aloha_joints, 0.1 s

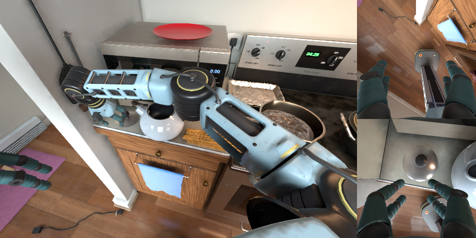R joints 97 -1 -101 51 -98 85 -3, 619 -27 66, 28 -20 -94, -56 -83 0, 45, tips 19 -31 131, 19 30 131, -19 30 131, -19 -31 131. L joints 120 57 -93 121 -64 101 -24, 367 192 198, 0 0 -100, 0 -100 0, 112, tips 19 66 131, 19 -66 131, -19 -66 131, -19 66 131. Torso joints 695. Camera 125 -39 479, 62 -36 -70, -50 -87 0
[2.102, 0.996, -1.619, 2.109, -1.115, 1.760, -0.420, 1.00, 0.019, 0.066, 0.131, 0.019, -0.066, 0.131, -0.019, -0.066, 0.131, -0.019, 0.066, 0.131, 1.689, -0.016, -1.758, 0.895, -1.710, 1.478, -0.053, 0.40, 0.019, -0.031, 0.131, 0.019, 0.030, 0.131, -0.019, 0.030, 0.131, -0.019, -0.031, 0.131, 0.695]

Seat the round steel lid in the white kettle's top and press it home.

[2.102, 0.993, -1.618, 2.108, -1.114, 1.760, -0.419, 1.00, 0.019, 0.066, 0.131, 0.019, -0.066, 0.131, -0.019, -0.066, 0.131, -0.019, 0.066, 0.131, 1.640, -0.014, -1.776, 0.823, -1.728, 1.420, -0.102, 0.40, 0.019, -0.031, 0.131, 0.019, 0.031, 0.131, -0.019, 0.031, 0.131, -0.019, -0.031, 0.131, 0.695]
